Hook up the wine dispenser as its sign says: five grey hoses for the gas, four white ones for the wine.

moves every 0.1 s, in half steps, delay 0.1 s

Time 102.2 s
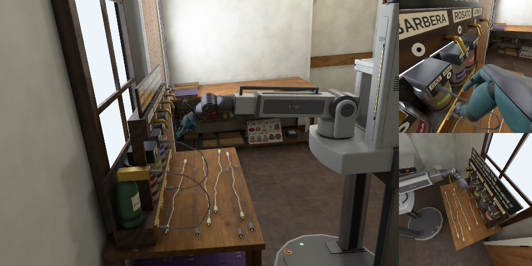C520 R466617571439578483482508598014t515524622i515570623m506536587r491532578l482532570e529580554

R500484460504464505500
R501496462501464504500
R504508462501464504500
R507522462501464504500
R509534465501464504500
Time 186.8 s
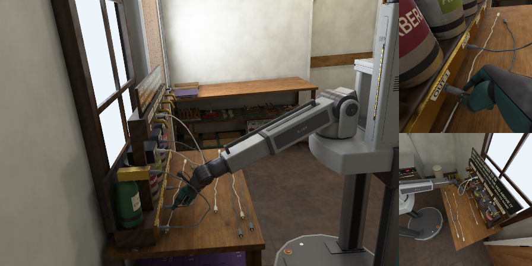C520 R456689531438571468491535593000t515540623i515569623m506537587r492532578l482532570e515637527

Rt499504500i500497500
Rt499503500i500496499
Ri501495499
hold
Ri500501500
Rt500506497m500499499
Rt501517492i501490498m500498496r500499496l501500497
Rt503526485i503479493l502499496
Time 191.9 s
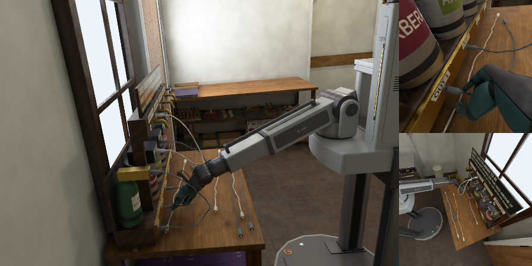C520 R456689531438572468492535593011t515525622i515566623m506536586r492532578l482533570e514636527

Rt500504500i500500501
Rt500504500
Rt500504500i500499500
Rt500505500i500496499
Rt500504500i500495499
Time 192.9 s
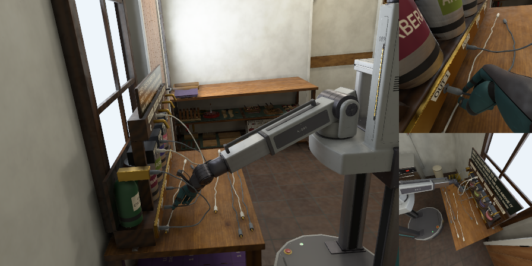C520 R456689531438572468492535593000t515538622i515567623m506536586r492532578l482533570e514636527

Rt500504500
Rt500504500
Rt500503498i500494499m500499499r500499499
Rt500505498i501492499m500498496r500499496l501499498
Rt499503499i500496499m500499500r499500500l501500501
Rt499503500i500499500m500500501r500500501
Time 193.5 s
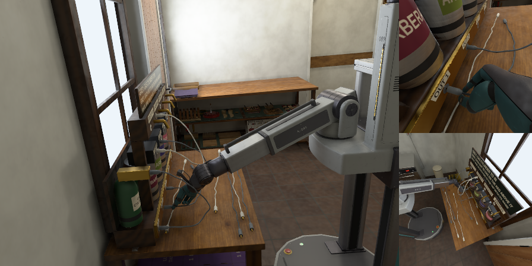C520 R456689531438572468492535593000t516541622i516563622m506536586r492531577l482532569e514636527

Rt500500499i500502500m500500501r500500501
Rt500503498i500499500m500498497r500499497l501500498
Rt500504498i500498500m500498496r500499496l501499497
Rm500498496r500499496l501499496
Rm500498496r500499496l501499497
Rt500504499i501498500m500498496r500499496l501500497
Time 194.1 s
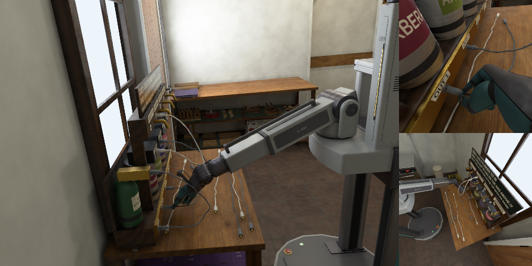C520 R456689531438572468492535593000t516542621i516563622m506536584r492530575l482531567e514636527

Rt501512496i502490498m500498496r500499496
Rt501513495i502488497m501498496r500499496l501500497
Rt501513495i502488497m501499496r500499496l501500496
Rt500513495m501499496r500499496
Rm500499496r500499496l501500496
Rt501514494i502487496m500499496r500500496l501500497
Rm500499496r500500496l501500497
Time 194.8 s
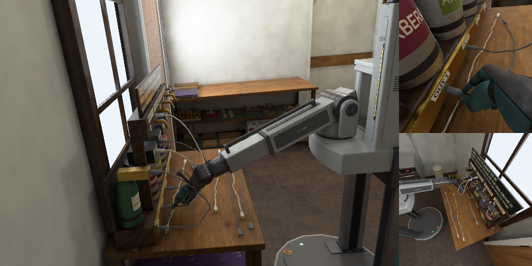C520 R456689531438572468492535593000t516544621i517561622m507536581r492528568l483531560e515636527

Rt501517493i502483495m500499496
R494500500t501519491i502480494m500499496r500500497
R492500497t502521489i503477492m500499496
R486500496t503524487i505474491m501499496
R480500499t504527485i506471489m501499496
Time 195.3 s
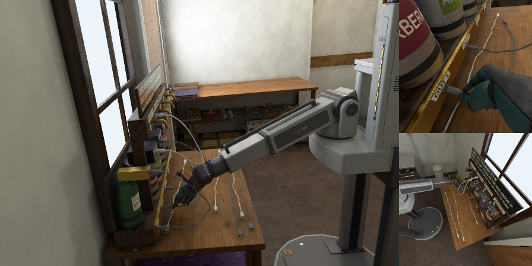C520 R456689531438572468492535593000t516545621i516562622m506536577r492528564l483531557e514636526

R475500498
R472502498m500499497
R475504498m500499497
hold
hold
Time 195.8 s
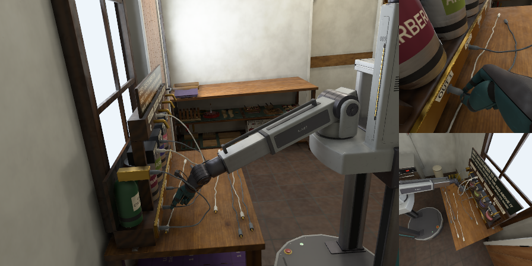C520 R454688530438572468493535593000t514546621i516562622m506535575r492528564l483531557e512636526

R487502501t505523487i505474490m500499499r499501500l500500502
R493502501498502501500t503506496i502488497m500500502r499500503
R497502503t501485500i500504500m500500507r499501507l500500508
R500502503500502500500t501478501i499510501m500500510l500501512
R503502503500502500500t501477501i499512501m500500509r500501505
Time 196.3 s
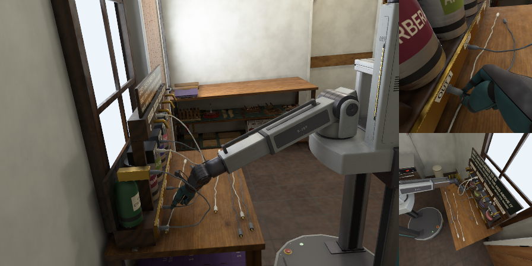C520 R454689531438572469494535593000t514543620i516562622m506535576r492528568l483531559e512636526

R504500502t500486501m500501506r500501503
R506500500t500495500i500503500r500501503l500501504
R507500502t500500501m500501502r500501503
Rt500501500r500501503
hold
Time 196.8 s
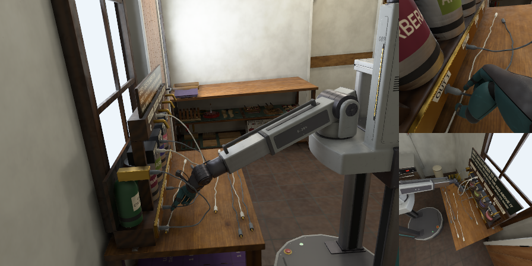C520 R455689531437572469494535593017t515522622i515572623m506536586r492531576l482531569e513636526

Rt500501500
hold
R501498502
R518490505
R539480511
R560474517500502500500
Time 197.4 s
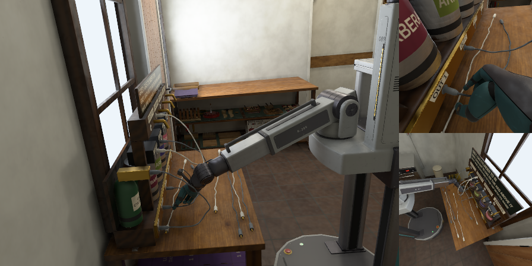C520 R458687532437572469494535593016t515523622i515572623m506536587r492531578l482532570e515635526

R575472525500506497500
R586478534503512495500
R589486541503518492500
R592492547504522489500
R593496549505526488500
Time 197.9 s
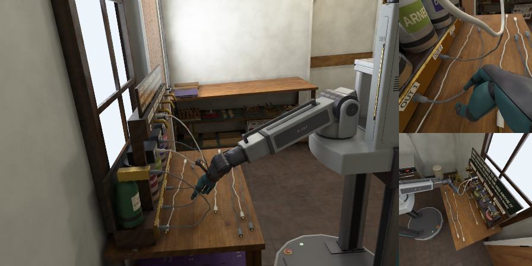C520 R481681541438575477506533594016t515523622i515572623m506536587r492531578l482532570e534628531

R593500552505526485500
R589502553504528486500
R576506556504530486500
R560512562504534483500
R548514573505536485500
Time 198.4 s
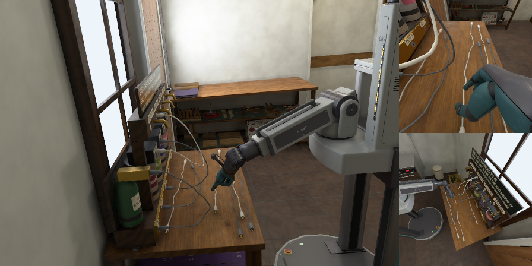C520 R505681556444583496534527590016t515523622i515572623m506536587r492531578l482532570e548625536

R540512582506536489500
R538506592508536491500
R536500599509536492500
R533496601512534495500
R533490601513532497500
